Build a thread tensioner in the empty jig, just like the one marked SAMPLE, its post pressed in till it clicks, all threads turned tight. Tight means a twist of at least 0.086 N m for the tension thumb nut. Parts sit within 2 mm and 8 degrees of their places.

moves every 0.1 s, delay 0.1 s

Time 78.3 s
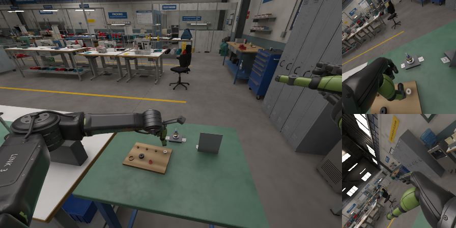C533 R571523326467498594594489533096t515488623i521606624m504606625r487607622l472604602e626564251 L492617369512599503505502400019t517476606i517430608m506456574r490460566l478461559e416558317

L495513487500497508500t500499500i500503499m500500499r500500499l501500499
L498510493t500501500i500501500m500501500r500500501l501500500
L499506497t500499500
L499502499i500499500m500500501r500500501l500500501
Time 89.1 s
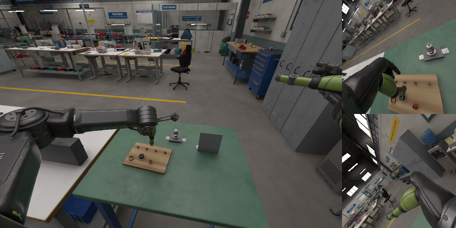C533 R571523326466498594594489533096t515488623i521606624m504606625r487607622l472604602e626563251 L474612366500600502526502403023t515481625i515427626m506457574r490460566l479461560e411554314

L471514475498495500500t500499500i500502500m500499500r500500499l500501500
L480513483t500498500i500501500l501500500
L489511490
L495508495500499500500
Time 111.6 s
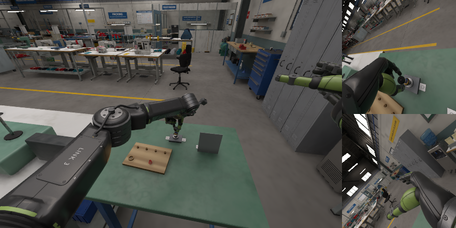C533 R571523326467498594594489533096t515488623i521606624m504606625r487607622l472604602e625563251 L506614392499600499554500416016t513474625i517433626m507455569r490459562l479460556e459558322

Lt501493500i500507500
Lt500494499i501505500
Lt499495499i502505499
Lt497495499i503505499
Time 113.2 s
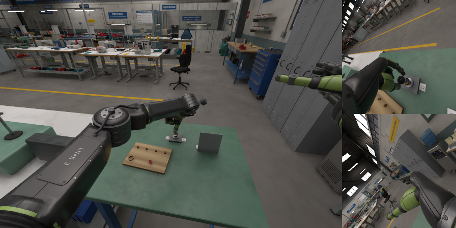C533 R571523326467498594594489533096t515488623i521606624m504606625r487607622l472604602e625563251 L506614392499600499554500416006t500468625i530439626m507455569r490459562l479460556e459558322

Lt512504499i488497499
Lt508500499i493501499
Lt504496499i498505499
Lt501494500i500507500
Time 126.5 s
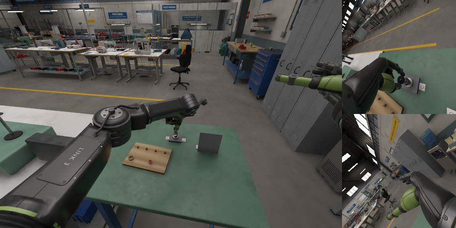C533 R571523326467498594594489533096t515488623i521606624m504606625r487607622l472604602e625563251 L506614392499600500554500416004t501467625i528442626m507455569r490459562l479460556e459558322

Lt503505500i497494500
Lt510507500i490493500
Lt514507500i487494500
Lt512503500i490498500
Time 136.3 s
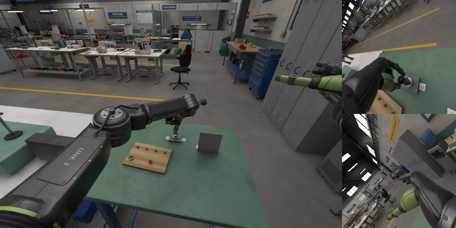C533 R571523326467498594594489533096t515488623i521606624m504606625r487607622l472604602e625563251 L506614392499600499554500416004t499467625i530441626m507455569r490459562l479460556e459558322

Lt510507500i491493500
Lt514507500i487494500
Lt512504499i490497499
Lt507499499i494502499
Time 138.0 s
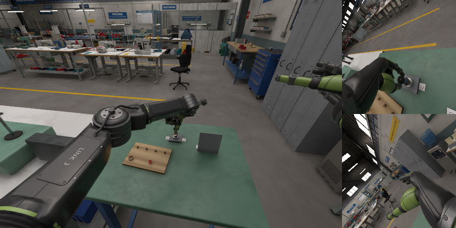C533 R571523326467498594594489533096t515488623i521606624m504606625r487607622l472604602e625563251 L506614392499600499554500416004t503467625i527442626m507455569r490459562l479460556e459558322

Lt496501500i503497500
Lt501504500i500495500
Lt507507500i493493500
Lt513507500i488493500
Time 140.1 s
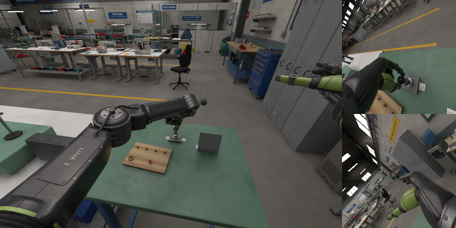C533 R571523326467498594594489533096t515488623i521606624m504606625r487607622l472604602e625563251 L506614392499600500554500416004t501467625i528442626m507455569r490459562l479460556e459558322

Lt504506500i496494500
Lt511507500i489493500
Lt514506500i487494500
Lt511502499i490498499
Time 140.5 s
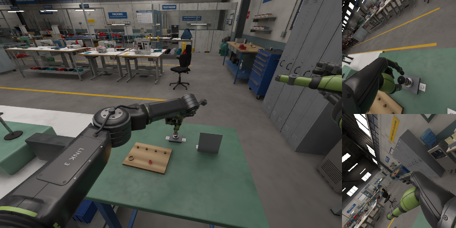C533 R571523326467498594594489533096t515488623i521606624m504606625r487607622l472604602e625563251 L506614392499600499554500416012t505472625i525435626m507455569r490459562l479460556e459558322

Lt506498499i495503499
Lt502494499i499506499
Lt501493500i500507500
Lt500494500i501505500
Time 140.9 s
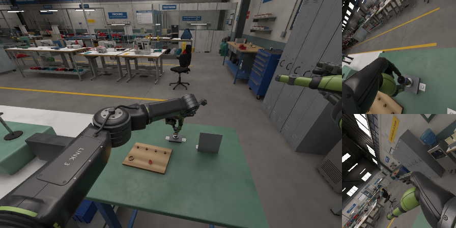C533 R571523326467498594594489533096t515488623i521606624m504606625r487607622l472604602e625563251 L506614392499600499554500416013t515473624i515436625m507455569r490459562l479460556e459558322

Lt499495499i502505499
Lt497494499i503505499
Lt495494499i504505499
Lt494493499i505506499
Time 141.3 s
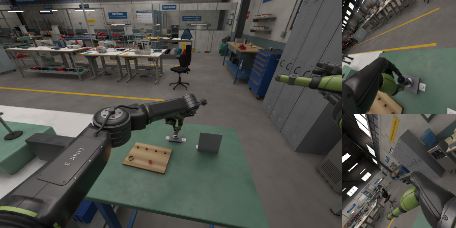C533 R571523326467498594594489533096t515488623i521606624m504606625r487607622l472604602e625563251 L506614392499600499554500416011t514472625i517437626m507455569r490459562l479460556e459558322

Lt495492499i506507499
Lt496491499i505507499
Lt497491499i503507499
Li501506499
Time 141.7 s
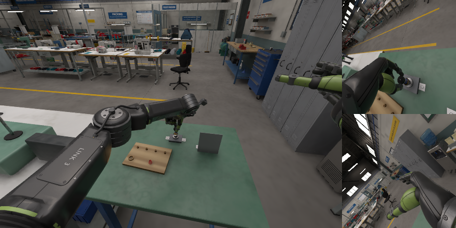C533 R571523326467498594594489533096t515488623i521606624m504606625r487607622l472604602e625563251 L506614392499600499554500416007t505469625i525440626m507455569r490459562l479460556e459558322

Lt497497500i503501500
Lt495500500i504498500
Lt497501500i503497500
Lt502505500i498495500
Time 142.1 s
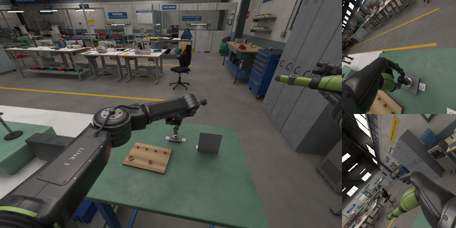C533 R571523326467498594594489533096t515488623i521606624m504606625r487607622l472604602e625563251 L506614392499600499554500416004t500467625i529442626m507455569r490459562l479460556e459558322

Lt509507500i492493500
Lt513507500i487493500
Lt512504499i488497499
Lt508500499i493501499
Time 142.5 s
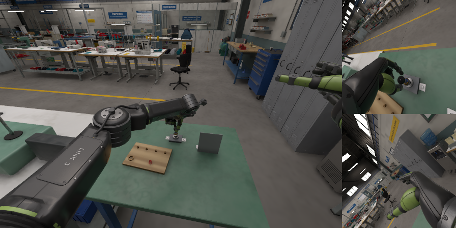C533 R571523326467498594594489533096t515488623i521606624m504606625r487607622l472604602e625563251 L506614392499600499554500416014t508473625i522434626m507455569r490459562l479460556e459558322

Lt504496499i498505499
Lt501494500i500507500
Lt500494500
Lt499494499i501505499
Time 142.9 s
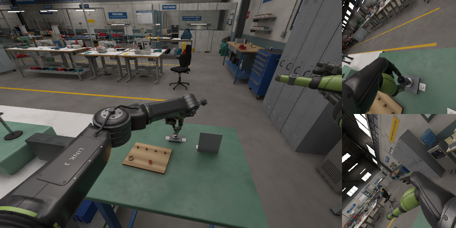C533 R571523326467498594594489533096t515488623i521606624m504606625r487607622l472604602e625563251 L506614392499600499554500416012t515472624i515436625m507455569r490459562l479460556e459558322

Lt498494499i503505499
Lt496494499i504505499
Lt495493499i505505499
Lt494492499i505506499
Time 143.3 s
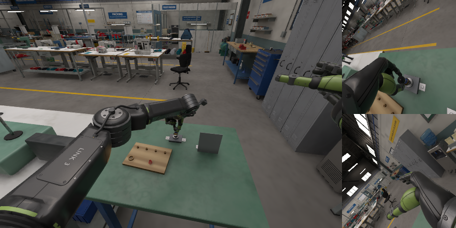C533 R571523326467498594594489533096t515488623i521606624m504606625r487607622l472604602e625563251 L506614392499600499554500416011t512472625i519437626m507455569r490459562l479460556e459558322

Lt495491499i505507499
Lt496491499i504508499
Lt498491499
Lt497496500i502502500
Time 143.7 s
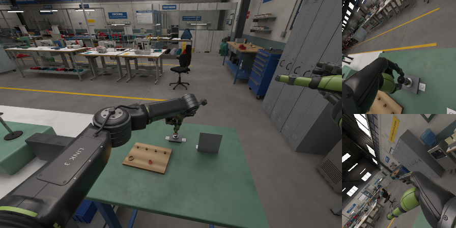C533 R571523326467498594594489533096t515488623i521606624m504606625r487607622l472604602e625563251 L506614392499600499554500416005t503468625i526441626m507455569r490459562l479460556e459558322

Lt497499500i504499500
Lt496501500i504498500
Lt500503499i501496499
Lt506506500i495494500
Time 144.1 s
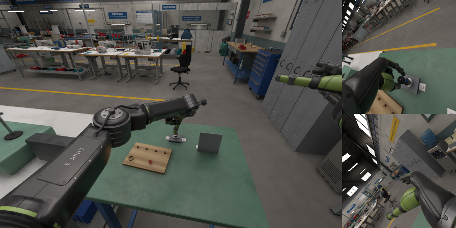C533 R571523326467498594594489533096t515488623i521606624m504606625r487607622l472604602e625563251 L506614392499600499554500416005t499467625i530440626m507455569r490459562l479460556e459558322

Lt512508500i488493500
Lt514506500i487495500
Lt510502499i491499499
L499499499t505497499i496503499
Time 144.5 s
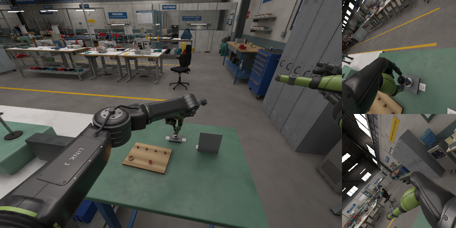C533 R571523326467498594594489533096t515488623i521606624m504606625r487607622l472604602e625563251 L506614392499600499554500416016t513474625i517433626m507455569r490459562l479460556e459558322

Lt501494499i499506499
Lt500493500i500507500
Lt499494500i501505500
Lt498495499i502505499
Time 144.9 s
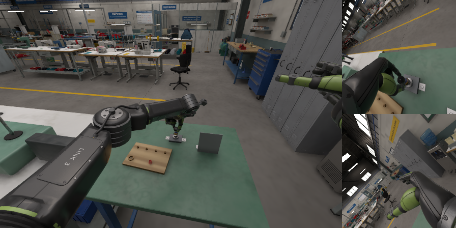C533 R571523326467498594594489533096t515488623i521606624m504606625r487607622l472604602e625563251 L506614392499600499554500416011t515472625i515437626m507455569r490459562l479460556e459558322

Lt497494499i504505499
Lt496494499i505505499
Lt494493499i505506499
Lt495492499i505507499
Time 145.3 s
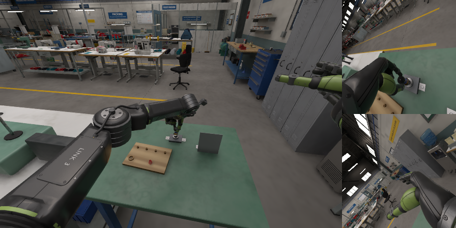C533 R571523326467498594594489533096t515488623i521606624m504606625r487607622l472604602e625563251 L506614392499600499554500416010t511471625i520438626m507455569r490459562l479460556e459558322

Lt495491499i504507499
Lt497491499i503507499
Lt498491499i501506499
Lt496497500i503501500
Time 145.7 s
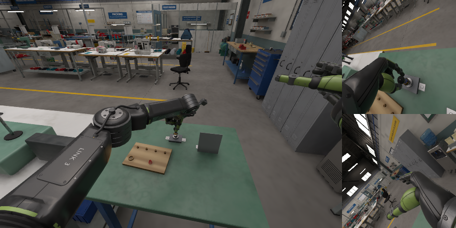C533 R571523326467498594594489533096t515488623i521606624m504606625r487607622l472604602e625563251 L506614392499600499554500416005t503468625i527442626m507455569r490459562l479460556e459558322

Lt495500500i504498500
Lt498502500i503497500
Lt503505500i497494500
Lt510507500i491493500
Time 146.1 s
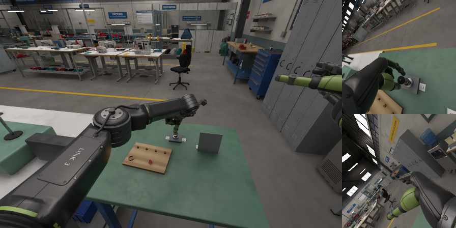C533 R571523326467498594594489533096t515488623i521606624m504606625r487607622l472604602e625563251 L506615392499600499554500416006t499468625i530440626m507455569r490459562l479460556e459558322

Lt514507499i487493499
Lt511503499i489497499
Lt507499499i494502499
Lt503495500i498506500
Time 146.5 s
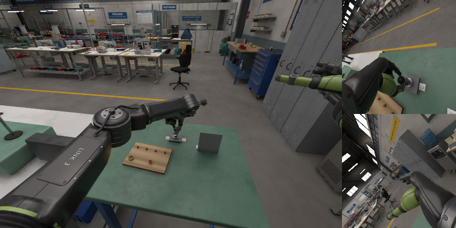C533 R571523326467498594594489533096t515488623i521606624m504606625r487607622l472604602e625563251 L506615392499600499554500416015t514474624i516433625m507455569r490459562l479460556e459558322

Lt501493500i500507500
Lt500494500
Lt499495499i502504499
Lt497495499i503505499
Lt496494499i504505499
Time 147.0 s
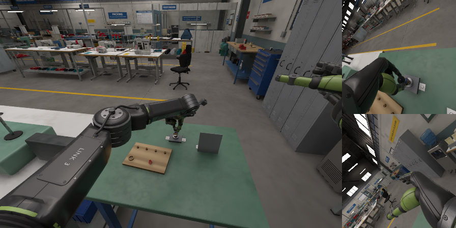C533 R571523326467498594594489533096t515488623i521606624m504606625r487607622l472604602e625563251 L506614392499600499554500416011t514472625i516437626m507455569r490459562l479460556e459558322

Lt495493499i505506499
Lt494492499i505506499
Lt495491499i505507499
Lt496491499i504507499
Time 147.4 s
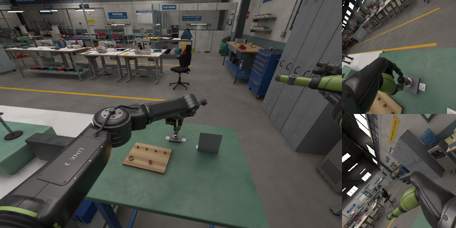C533 R571523326467498594594489533096t515488623i521606624m504606625r487607622l472604602e625563251 L506614392499600499554500416009t509471625i522438626m507455569r490459562l479460556e459558322

Lt497491499i502507499
Lt496496499i502502499
Lt495499499i504499499
Lt496501500i504498500
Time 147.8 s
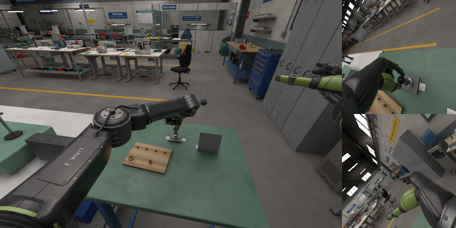C533 R571523326467498594594489533096t515488623i521606624m504606625r487607622l472604602e625563251 L506614392499600499554500416004t503467625i528442626m507455569r490459562l479460556e459558322

Lt501504500i500495500
Lt507506500i493493500
Lt513507499i487493500
Lt513506499i487495500
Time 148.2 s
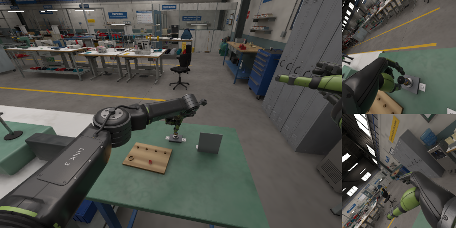C533 R571523326467498594594489533096t515488623i521606624m504606625r487607622l472604602e625563251 L506615392499600499554500416009t502470625i528437625m507455569r490459562l479460556e459558322

Lt509501500i492500500
Lt504496500i497504500
Lt501493500i500507500
Lt500493499i501507499
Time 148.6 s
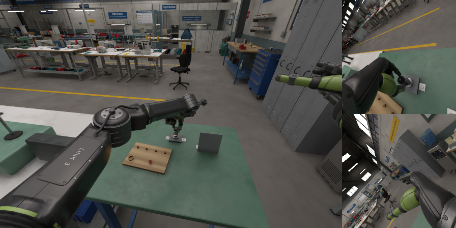C533 R571523326467498594594489533096t515488623i521606624m504606625r487607622l472604602e625563251 L506615392499600499554500416014t515473624i515434626m507455569r490459562l479460556e459558322

Lt499494499
Lt498495499i502505499
Lt496494499i503505499
Lt495493499i505505499
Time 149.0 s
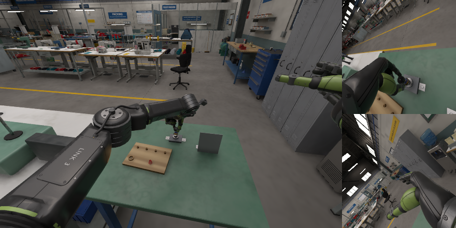C533 R571523326467498594594489533096t515488623i521606624m504606625r487607622l472604602e625563251 L506615392499600499554500416011t514472625i517437626m507455569r490459562l479460556e459558322

Lt494492499i506506499
Lt494492499i506507499
Lt494491499i504507499
Lt496491499i502507499
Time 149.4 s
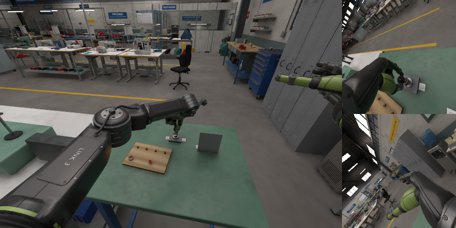C533 R571523326467498594594489533096t515488623i521606624m504606625r487607622l472604602e625563251 L506614392499600499554500416008t508470625i525440626m507455569r490459562l479460556e459558322

Lt498492499
Lt497495499i501502499
Lt495498499i504499500
Lt495499499i504498500
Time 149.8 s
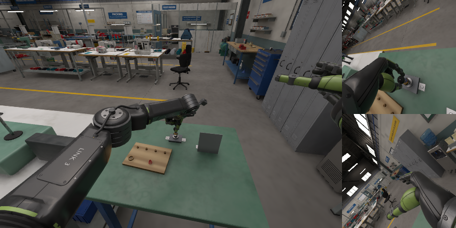C533 R571523326467498594594489533096t515488623i521606624m504606625r487607622l472604602e625563251 L506614392499600499554500416004t503468625i528442626m507455569r490459562l479460556e459558322

Lt499503500i501496500
Lt505506500i494493500
Lt512507500i489492500
Lt514506500i487494500
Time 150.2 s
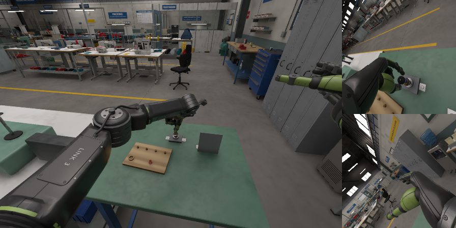C533 R571523326467498594594489533096t515488623i521606624m504606625r487607622l472604602e625563251 L506615392499600499554500416010t503471625i527436626m507455569r490459562l479460556e459558322

Lt499499500i501501500
Lt502500500i497499500m499501504r500500502l500500502
Lt504501499i497499499r500499503l500501504
Lt506502499m499501504r500500502l500501503
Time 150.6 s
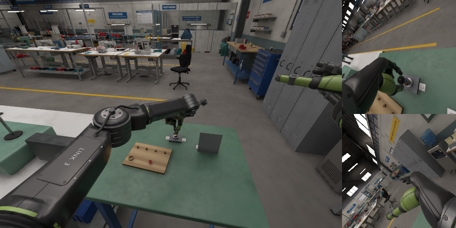C533 R571523326467498594594489533096t515488623i521606624m504606625r487607622l472604602e625563251 L506615392499600499554500416014t510473625i520433626m506456571r490459563l479461557e459558322

Li497499500r500500502l500500502
Lt501501500
Li499499500r500501501
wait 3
Lt500498500i500502500
Lt500495500i500505500
hold
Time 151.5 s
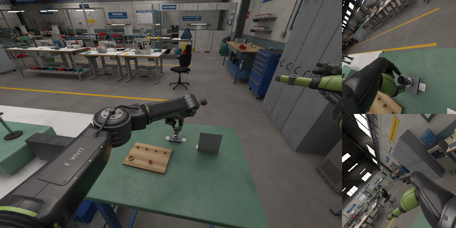C533 R571523326467498594594489533096t515488623i521606624m504606625r487607622l472604602e625563251 L506615392499600499554500416016t515474624i516432625m506456574r490460566l478461560e459558322

Lt500496500i500505500
Lt500501500i500505500
Li500503500
Lt500495499i500504499l501500499
Lt501490498i501506498m500500497r500500497l501500497
hold
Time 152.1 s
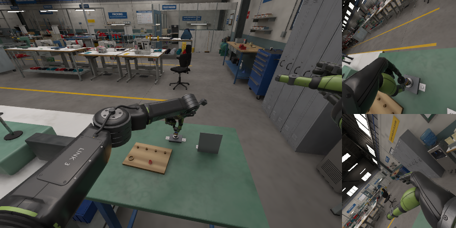C533 R571523326467498594594489533096t515488623i521606624m504606625r487607622l472604602e625563251 L506614392499600500554500416012t515473625i516437626m506456574r490460566l479461560e459558322

Lt500490498i500507498m500500497r500500497l501500497
Lt500491498i500507498m500500497r500500497l500500497
Lt500492498m500500497
Li501507498m500500497r500500497l500500498
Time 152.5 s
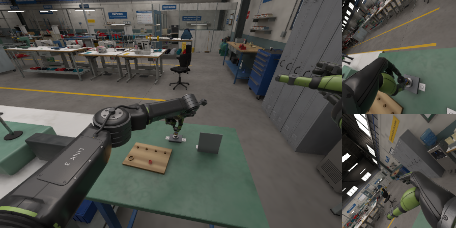C533 R571523326467498594594489533096t515488623i521606624m504606625r487607622l472604602e625563251 L506615392499600499554500416010t515471624i515437625m506456570r490460562l479461556e459558322

hold
Lm500500497r500499498l500499498
L498499499
L497499499
Lm500500498r500499499l500499499
